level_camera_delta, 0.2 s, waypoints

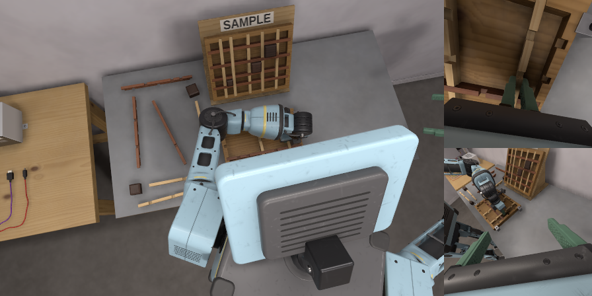R 640 763 280, -75 58 31, 40 3 91, 110. L 278 1088 284, 0 100 0, 98 0 19, 11. Base. Camera 1113, 0 98 22, 100 0 0

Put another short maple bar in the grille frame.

R500500500 L500502500500500501489 B500500500
